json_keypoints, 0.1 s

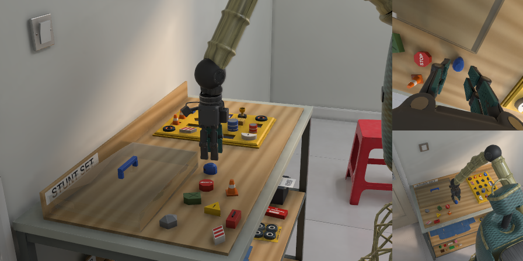R 657 74 881, 0 1 -100, 1 -100 -1, 42. Camera 295 1398 1512, 27 -88 -38, -96 -28 -3
{"arm": {"points": [657.2, 73.4, 1001.1, 656.9, 105.5, 881.4, 657.7, 43.2, 880.9]}}

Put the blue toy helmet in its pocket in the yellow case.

{"arm": {"points": [659.3, 72.8, 987.0, 659.0, 104.9, 867.2, 659.8, 42.6, 866.7]}}
